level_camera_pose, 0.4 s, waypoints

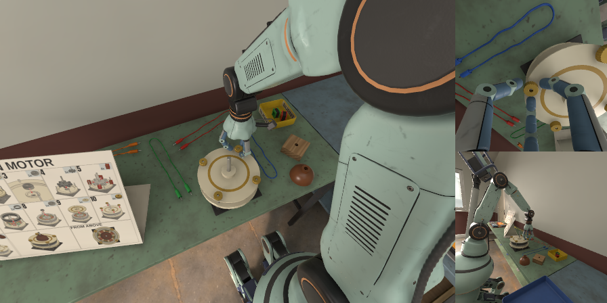R 35 517 378, 0 100 0, -56 0 -83, 33, tips 0 -25 147, 21 12 146, -21 12 147. Base. Head -25 55. Camera 623, 0 82 57, 100 0 0
R509629345500600500444500417033t500500500i500500500m500500500 B500500500 E500500

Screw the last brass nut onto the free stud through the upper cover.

R509629345500600499514499401034t500499500 E499500
